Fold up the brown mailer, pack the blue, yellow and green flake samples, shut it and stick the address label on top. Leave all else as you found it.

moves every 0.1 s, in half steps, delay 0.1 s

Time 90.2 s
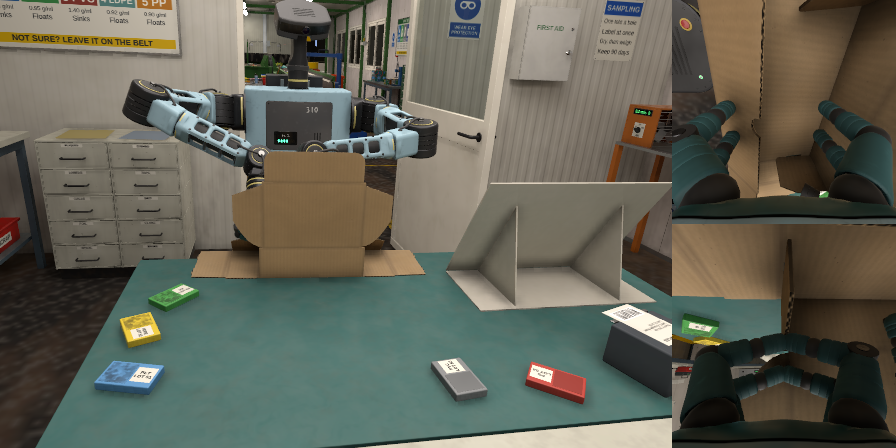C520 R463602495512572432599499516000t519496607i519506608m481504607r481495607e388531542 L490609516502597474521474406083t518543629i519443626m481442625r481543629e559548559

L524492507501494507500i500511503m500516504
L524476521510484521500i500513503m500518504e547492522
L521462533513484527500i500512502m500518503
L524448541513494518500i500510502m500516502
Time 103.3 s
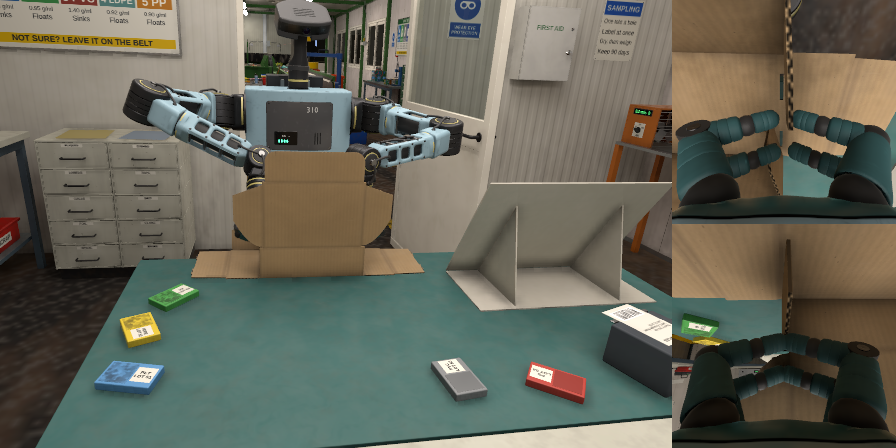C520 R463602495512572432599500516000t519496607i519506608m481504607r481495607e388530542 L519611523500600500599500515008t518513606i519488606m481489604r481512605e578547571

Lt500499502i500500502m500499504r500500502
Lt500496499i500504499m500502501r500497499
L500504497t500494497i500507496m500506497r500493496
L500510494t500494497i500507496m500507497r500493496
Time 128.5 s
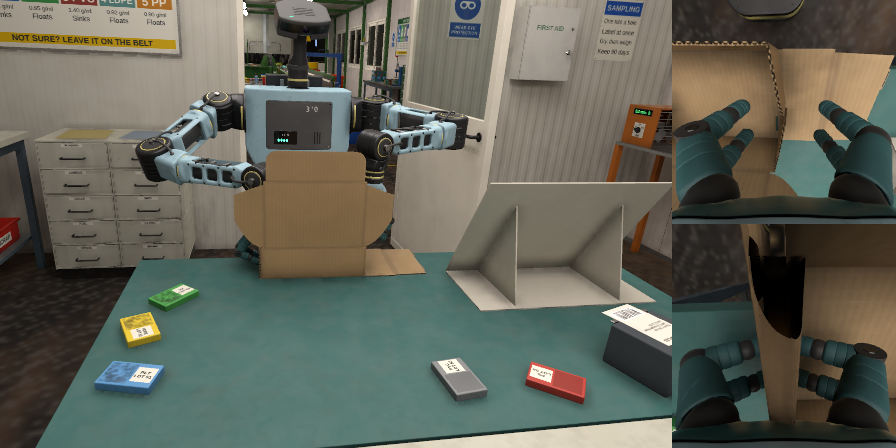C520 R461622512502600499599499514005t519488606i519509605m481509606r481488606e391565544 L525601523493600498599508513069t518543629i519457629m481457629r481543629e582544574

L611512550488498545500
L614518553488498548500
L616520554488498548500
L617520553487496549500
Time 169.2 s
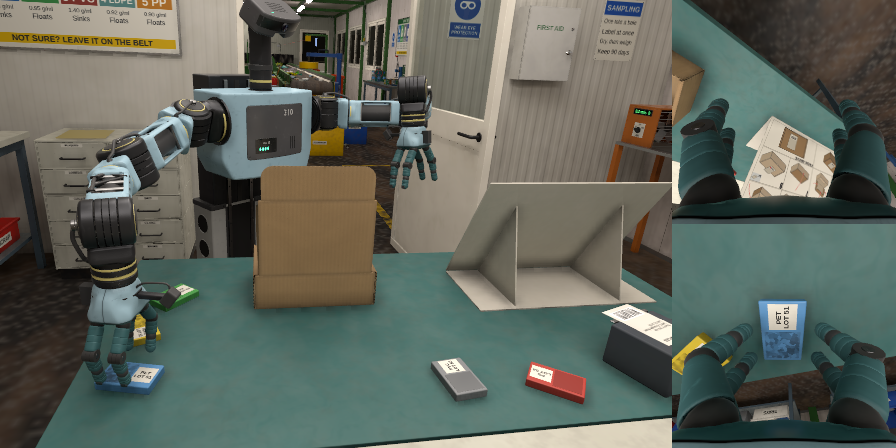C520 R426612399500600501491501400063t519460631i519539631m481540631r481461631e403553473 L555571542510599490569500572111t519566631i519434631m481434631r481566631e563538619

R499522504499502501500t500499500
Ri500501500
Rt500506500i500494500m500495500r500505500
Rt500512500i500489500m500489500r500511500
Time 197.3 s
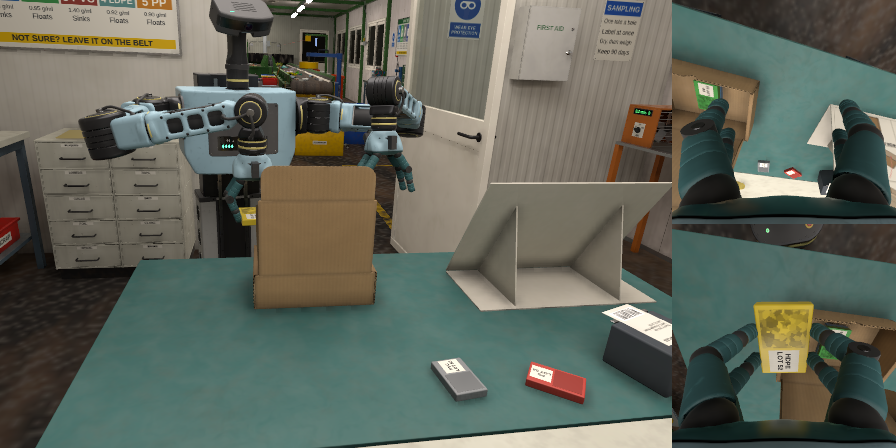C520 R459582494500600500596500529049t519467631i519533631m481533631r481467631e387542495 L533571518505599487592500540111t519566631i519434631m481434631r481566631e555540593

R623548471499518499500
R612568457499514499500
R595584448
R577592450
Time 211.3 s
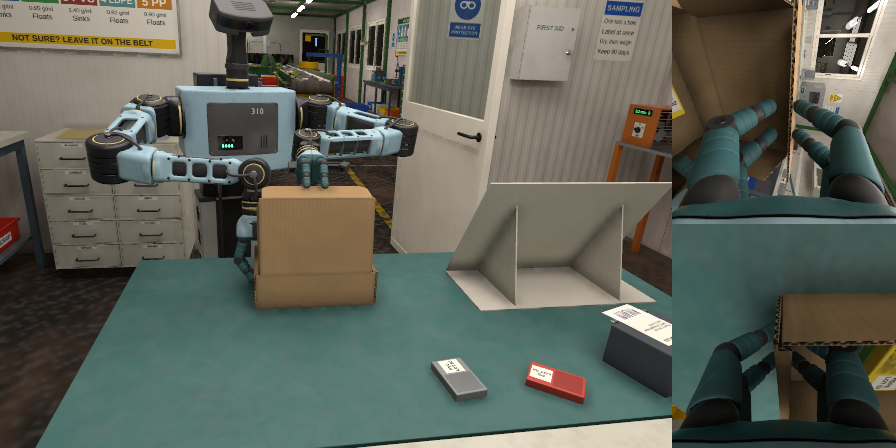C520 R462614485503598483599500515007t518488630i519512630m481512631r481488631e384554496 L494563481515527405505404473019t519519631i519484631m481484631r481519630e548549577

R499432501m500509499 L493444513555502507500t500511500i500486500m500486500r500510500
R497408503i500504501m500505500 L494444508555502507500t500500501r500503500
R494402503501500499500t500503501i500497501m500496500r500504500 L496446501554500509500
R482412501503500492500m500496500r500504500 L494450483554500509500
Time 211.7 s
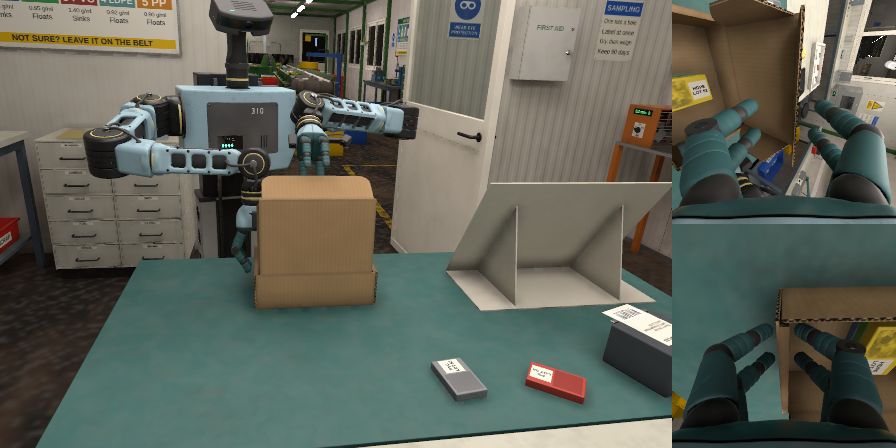C520 R462606485503598483599499515022t519481630i519519631m481520631r481481631e384551495 L493556484513553416508416447058t519539631i519464631m481464631r481537631e547538574

R466430500506500480500t500504500i500495500m500496500r500504500 L493454456554500509500
R445454498510498470500t500505500i500495500m500495500r500505500 L491458428554502509500
R434470495513498462500t500505500i500495500 L488462405554502509500
R439478487514498458500t500505500i500495500m500496500r500504500 L488468397552500507500
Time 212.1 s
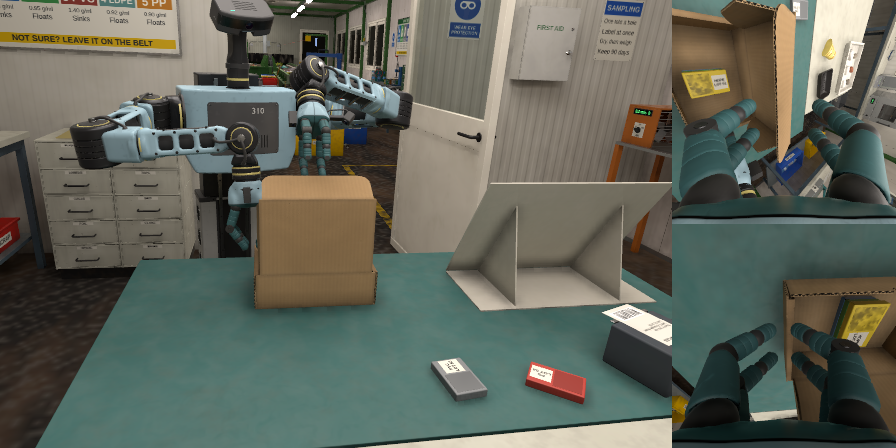C520 R459594485511598485599491515012t518485631i519514631m481516631r481486631e376547495 L493549479510576435511434425057t519537631i519463631m481463631r481537631e539530566

R453480478516498456500t500505500i500495500m500495500r500505500 L489474398549500507500
R475478463516496456500t500505500i500495500 L491494428547500507500
R495474449519494456500t500505500i500495500m500495500r500505500 L495518463544500507500
R509470438519494456500t500504500i500496500m500495500r500505500e466508514 L497526491532498504500
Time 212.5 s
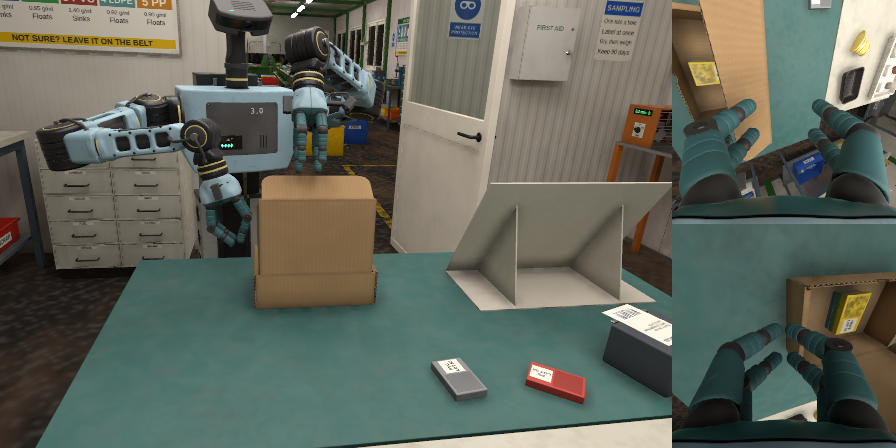C520 R451591482533594493594468514000t518492631i519508631m481510631r481491631e359550499 L491545463506591460513459410057t519537631i519463631m481463631r481537631e517523551

R517470432519494453500m500495500
R520470429519494453500t500504499i500495498m500497499r500503499
R520470429517494455500t500505498i500492497m500495498r500505498 L503504506
R516476445513496465500
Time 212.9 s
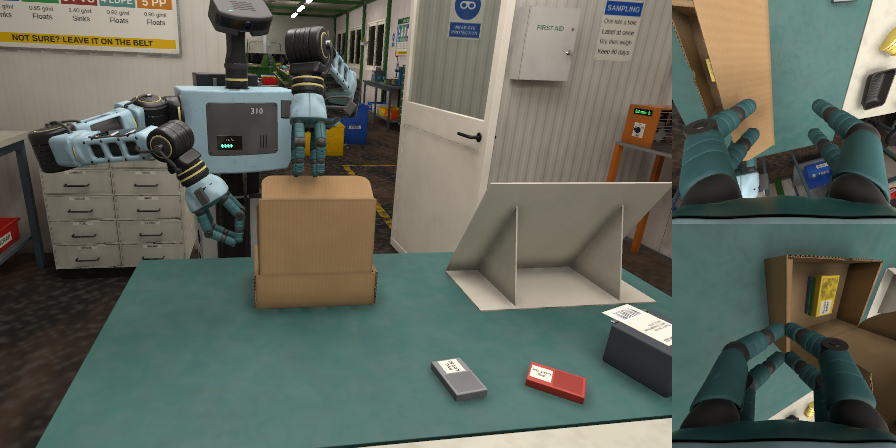C520 R454587472554584504583446513000t518494632i519507632m481507632r481493632e355551501 L490548462504596473514473405057t519537631i519463631m481463631r481537631e505521548

R509486466
hold
hold
Rt500504498i500493497
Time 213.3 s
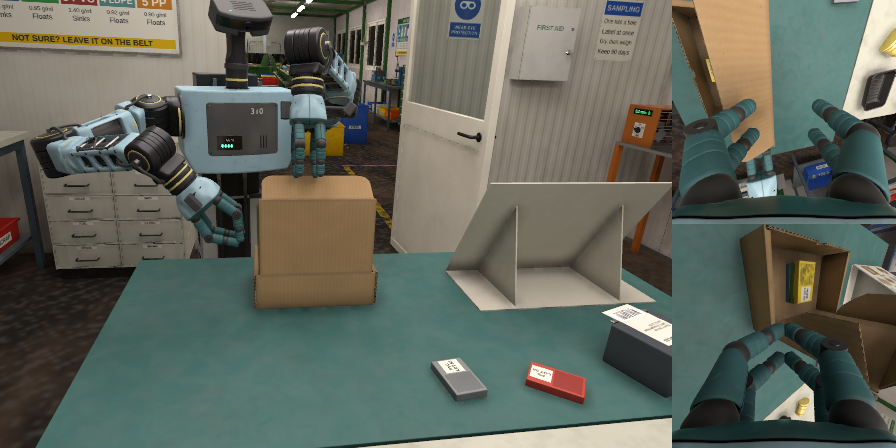C520 R456584465566575510574434511000t518494632i519507632m481507631r481494631e356554501 L490549462504596473514473405057t519537631i519463631m481463631r481537631e506522548

Ri500494497
hold
Rm500495498r500505498
R501500504 L503500506
R503498506t500503498 L504500507
hold
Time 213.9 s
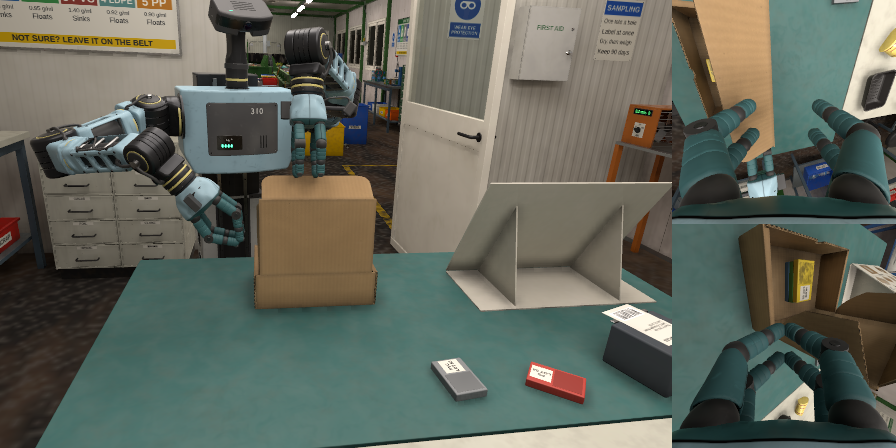C520 R456584465566574510574433511000t518495631i519507632m481507631r481494631e355554501 L490549462504596473514473405057t519537631i519463631m481463631r481537631e506522548

R504498504
hold
hold
hold
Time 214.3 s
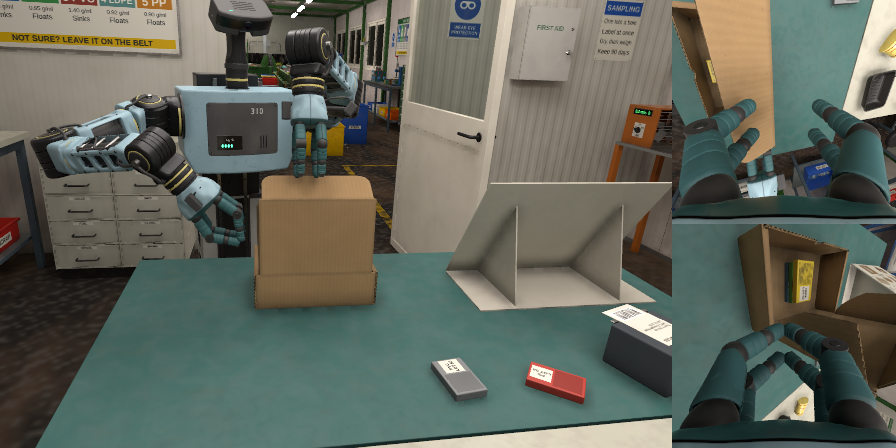C520 R456584465566575510574433511000t518494631i519506631m481507631r481494631e356554501 L491549462504596473515473405057t519537631i519463631m481463631r481537631e506522548

R507502507500500494500t500503499i500495498 L500516514507500501500
R513504513500500492500m500496498 L500532523511500503500
R518506516501500487500 L500546531517500503500
R520508517501500487500 L500552534520502503500
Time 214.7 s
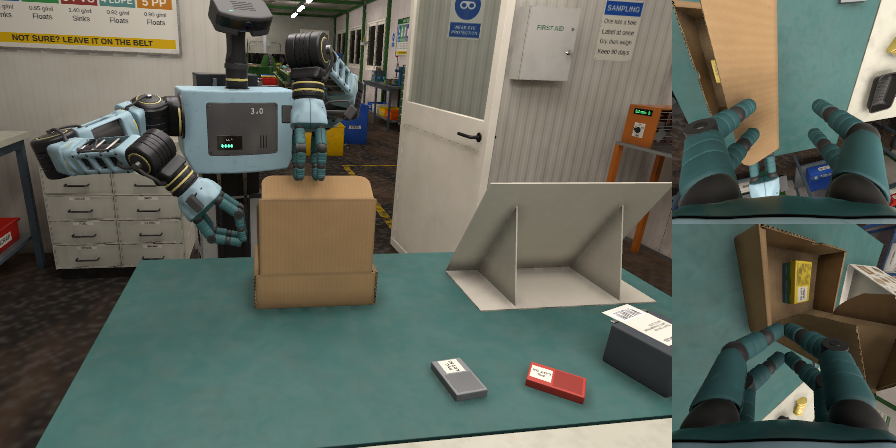C520 R457584466568573510572431511000t518494631i519506631m481507631r481494631e356554501 L491552464504597476515476404057t519537631i519463631m481463631r481537631e507523548

R521510519501500487500t500502499r500504498 L498554538523502503500
R520510520501500487500 L498556538524500504500
R518514521501500487500t500502498i500496497 L498556538524500504500
R515514524501500487500m500496498 L498554538523500503500t500499499i500502500m500502500r500498500
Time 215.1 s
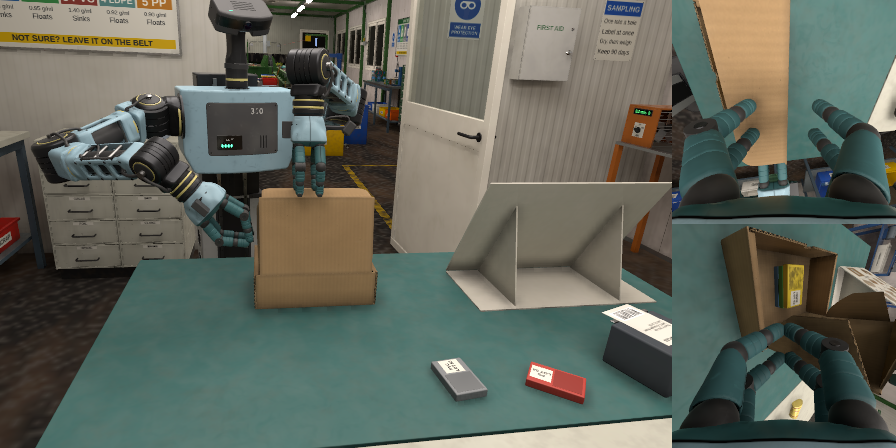C520 R460586468573568511567427510000t518493631i519506631m481507631r481494631e355556502 L490560469502599488515488402057t519537631i519463631m481463631r481537631e509527547

R511516523r500504498 L497550540517500503500i500501500m500501500r500499500
R506516520i500496498 L496546538t500499500e534524509
R501516518 L496542538
R500516517501500499500 L497540537500500500500m500501500
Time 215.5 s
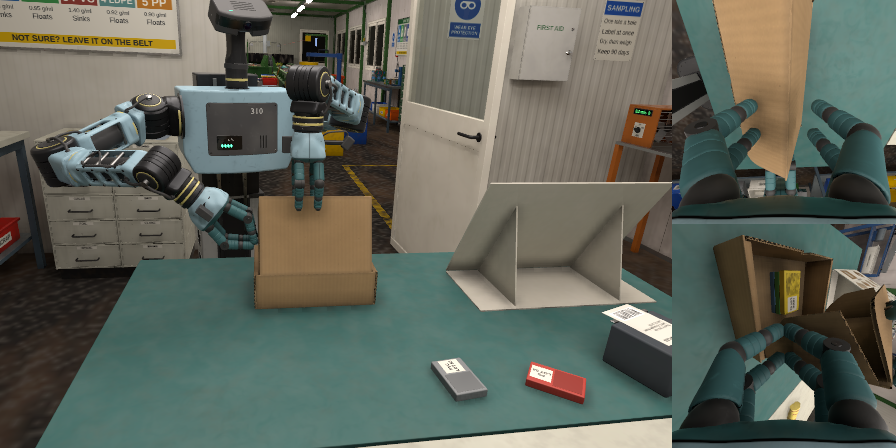C520 R462588471576565511564424510000t518493630i519506630m481507631r481494631e354559503 L490566474500600496515496401055t519536631i519465631m481465631r481536631e512531547

R500516517 L497538537493500499500t500495500i500507500m500507500r500493500
R498516516 L497538537486500497500t500494499i500509499m500509499r500490499
R500512511i500497499 L496538538479500498500
L496536538476500498500t500501500i500498501m500498501r500502500
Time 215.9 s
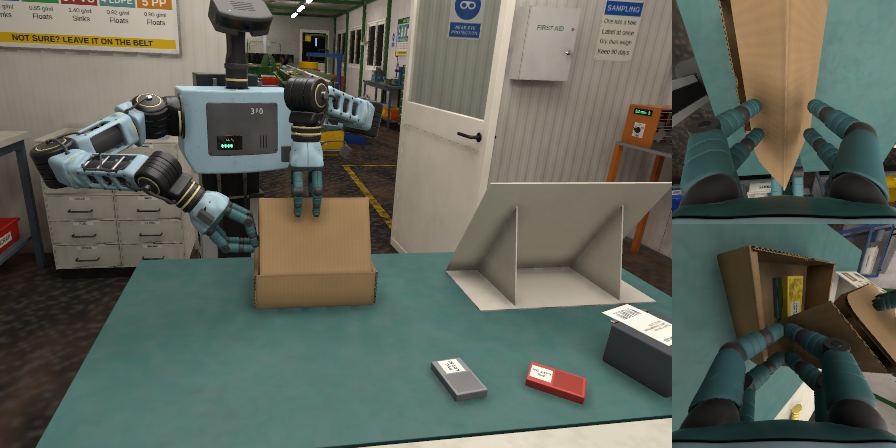C520 R461590473576564511563423509000t518493630i519506630m481507631r481494631e353560504 L489572479501600494515494401047t519532631i519469630m481469630r481531631e520534550

Rt500502499 L498528530482500498500
L498518518i500494502m500494502r500505501
Rm500497498r500503498 Li500496501m500496501r500503501
hold
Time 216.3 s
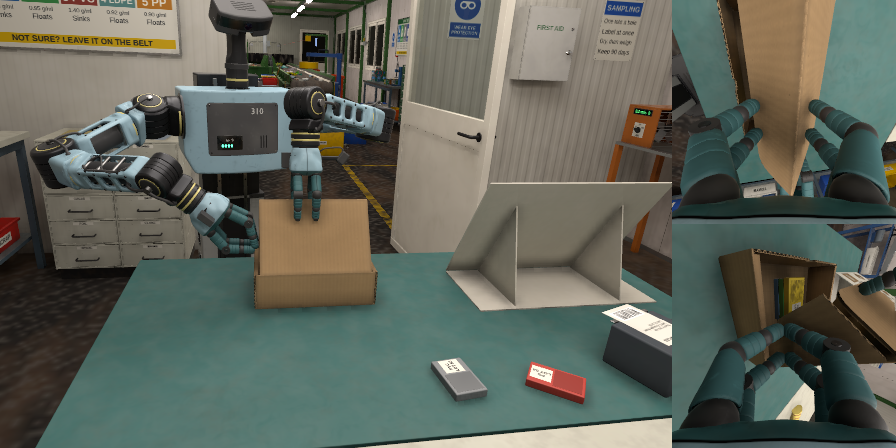C520 R461591474576564511563423509000t518493630i519506630m481507631r481494631e352560504 L488576484503599483515483403050t519533631i519466631m481466631r481533631e528538555

Lm500499500r500501500
Lr500499500
R497500497499500501500 Lt500497500i500504499m500504499r500495499
R482510465497500511500 Lt500494499i500510498m500510498r500490498
R468524428497500520500
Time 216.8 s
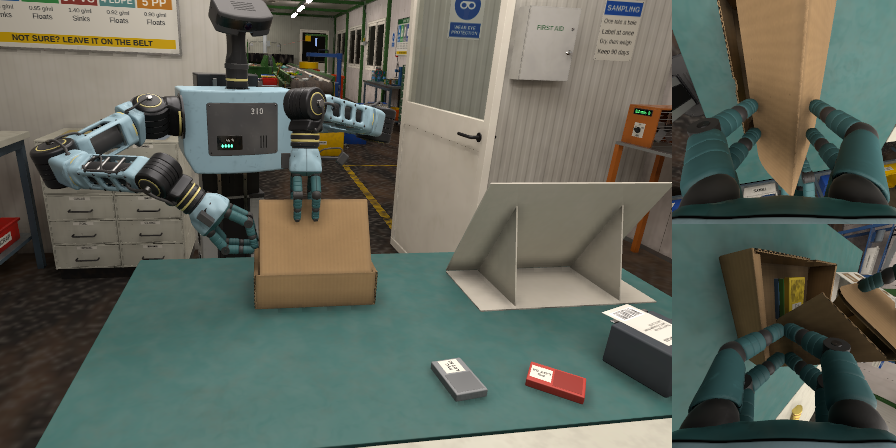C520 R461591473576564511564423509000t518493630i519506631m481507630r481494630e352560504 L488577484503599483515483403051t519533631i519466631m481465631r481534631e529539555

R475540395498498518500 Lr500492499
R495554381503498509500e585510472 Li500505499m500505499
R521562387504498496500e603518474 Lt500497500i500503500m500503500r500495500
R546564404504498484500 Lt500498500i500501500m500501500r500497500
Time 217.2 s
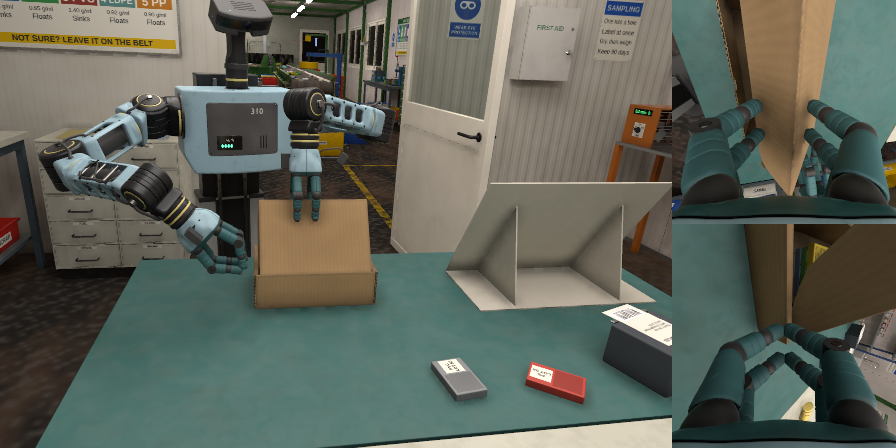C520 R458598458571570513569428510000t518493630i519506631m481507630r481494630e359560501 L488577484503599483515483403045t519531630i519470630m481470630r481531631e529539555

R570558437503500475500 Lt500499500i500499500m500499500r500499500
R588550469503502469500 L500502506497500500500t500498500i500501500m500501500r500497499
R596536498502502470500 L500512514486502497500t500496500i500505500m500505500r500494499
R596524518502502476500 L498524527473502496500
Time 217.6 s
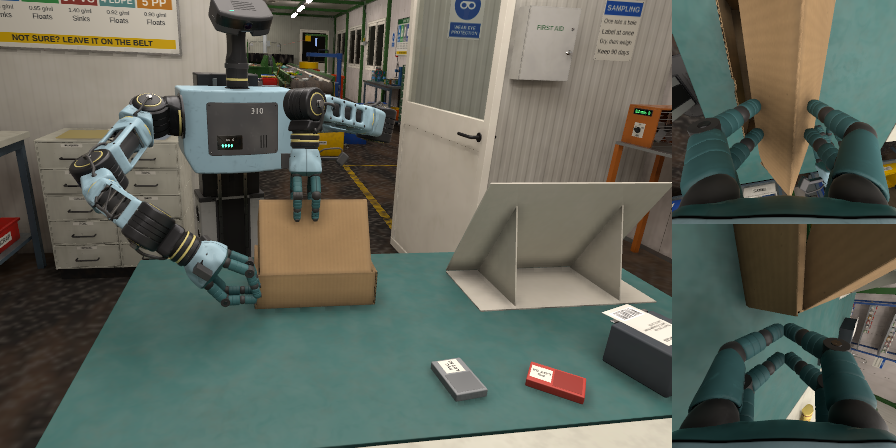C520 R468606448579560516559420508000t518493630i519506631m481507630r481494630e375565499 L488577484503598483515482403046t519531631i519468631m481468631r481531631e529538555

R592516527500502480500 L498532535462502496500
R586510530500504486500 L497538540456500495500
R563506524 L497538540455500494500
R538502516500502494500 L496540538455500494500
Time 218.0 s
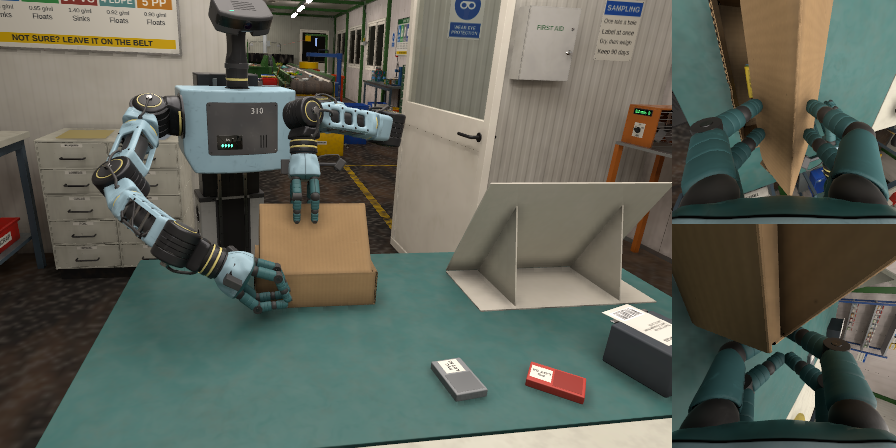C520 R482609451584551516551414507000t518493630i519506631m481507630r481494630e386569501 L488581488506593464513464408043t519530631i519470631m481470631r481530631e536542561

L496538535455502494500t500497499
L493538532455502494500
L494536531455502494500
L494536531455500494500
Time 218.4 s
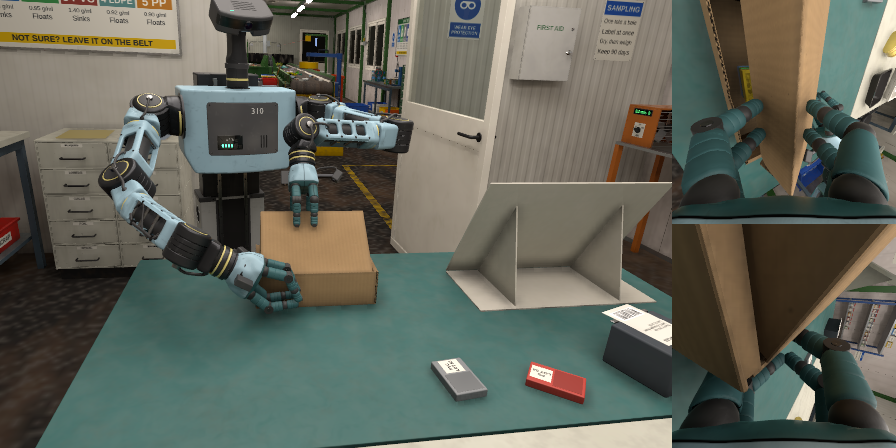C520 R485609452585550515549413507000t518493630i519506631m481507630r481494630e389570502 L488587492509582443511442419043t519530630i519471631m481471631r481530631e543547569

L494536528462500496500
L493534524470500498500
L496524518494500500500
L496514513517500503500
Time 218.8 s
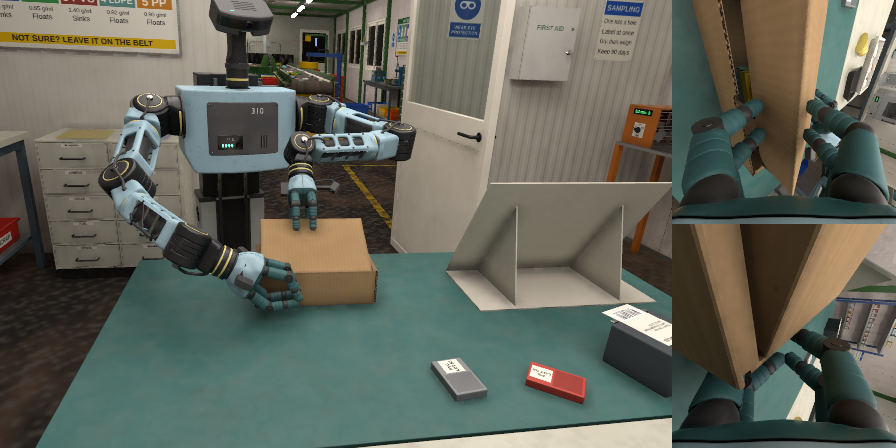C520 R485609452585550515549413507000t518493630i519506631m481507630r481494630e389570502 L487592496510569428510427432042t519530630i519471631m481471631r481530631e546552575

L499506510537500506500
L499502507545500506500
L499498504549500507500
L499498504549500507500
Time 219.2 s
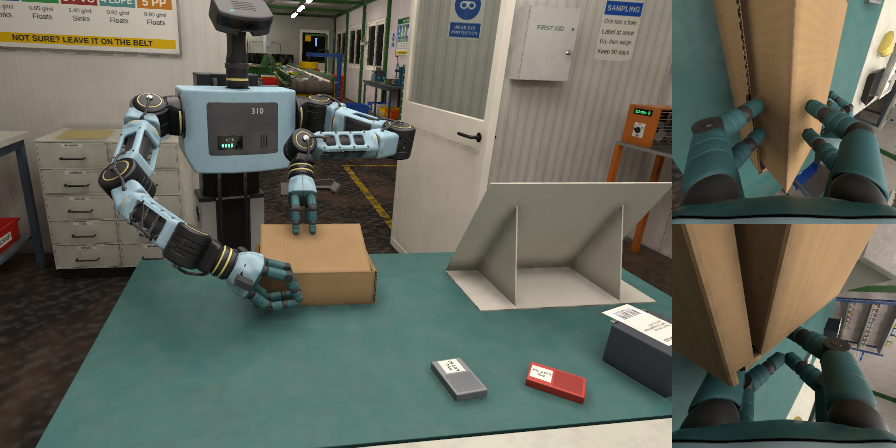C520 R485609452585550515549413507000t518493630i519506631m481507630r481494630e389570502 L487594497509580441512440421042t519529630i519471631m481471631r481530631e545551573

L497496503551500509500
L497496503548500509500t500494500i500507499m500506499r500492499
L497498503537502506500t500494500m500507499
Lt500494500i500506499r500493499
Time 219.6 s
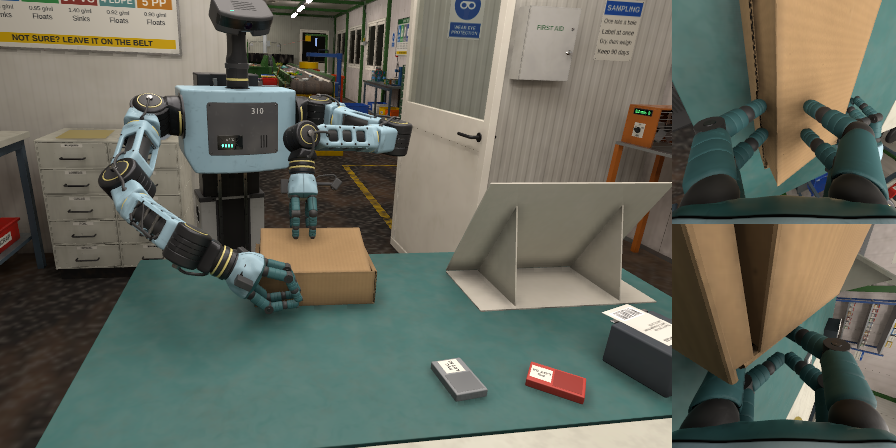C520 R485609452585550515549413507000t518493630i519506631m481507630r481494630e389570502 L487594498506592461514460409037t519527630i519474631m481474631r481527630e542548568

Lt500494499i500506499m500506499r500494499
Lt500494499m500506499r500494499
hold
hold
hold
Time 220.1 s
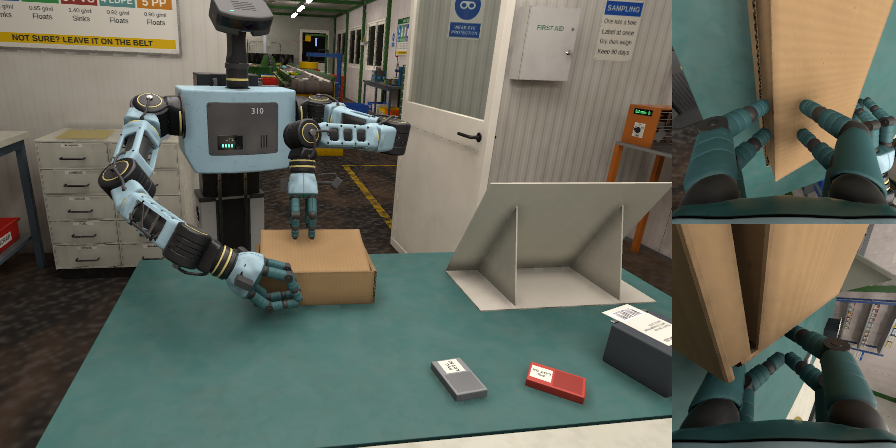C520 R485609452585550515549413507000t518493630i519506631m481507630r481494630e389570502 L486594498504595469513469406029t519523630i519478630m481478630r481523630e540548566

Lt500498499i500502499m500503499r500498500
Lt500499500i500501500m500501500r500500501
R497498503 Li500499500m500500499r500501501
Lt500500501m500499500
Lt500501500r500501500
Lt500501500i500498500m500499500
Lm500499500r500502500
hold
Lm500499501
R479496496500500503500 L500502503507500501500
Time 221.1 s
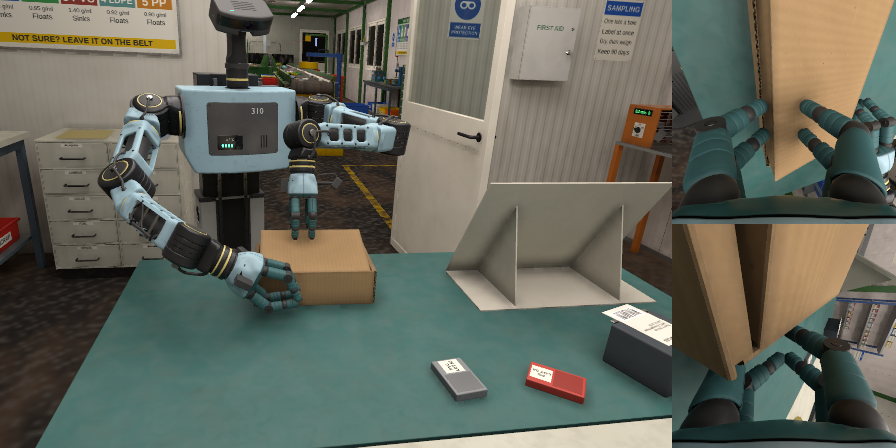C520 R485609452585550515549413507000t518493630i519506631m481507630r481494630e389570502 L486594498504595469513469406032t519524630i519475630m481476630r481524630e540548566

R442492481497500508500 L500504500518500502500i500501500m500501500r500499500
R411480475497500517500e442476487 L500508500530500504500t500499500i500502500
R398462477496500524500e427462483 L500510500537500506500i500503500m500503499r500497500
R405440489494500531500e425450481 L499514501537500506500e468496470
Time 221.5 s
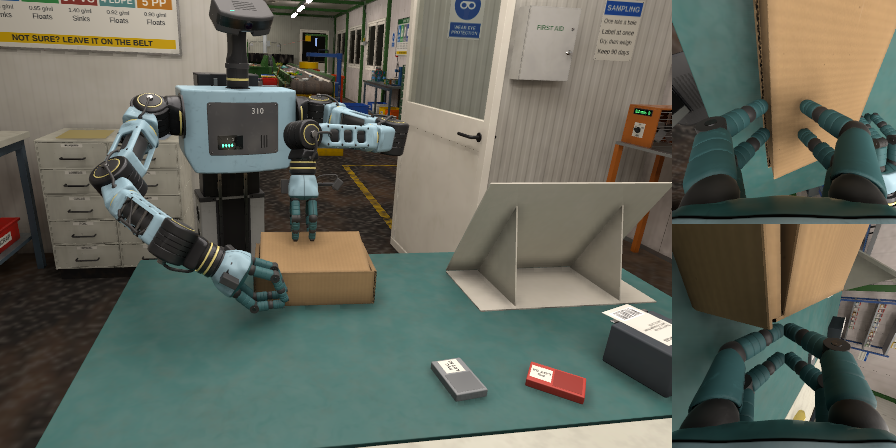C520 R477607449583554514554416508000t518493630i519506631m481507630r481494630e384569501 L487595498503598479514478403031t519524630i519476630m481476631r481524630e539548565

R418420505493502538500e428434481 L499518501535500504500i500501500m500501500
R428404518493502544500 L499520504528500503500r500499500
R433396526493502547500 L499522504520500503500t500501500
R436400538493502549500t500499500i500499499m500498499r500501499 L504510504i500499500m500499500r500501500
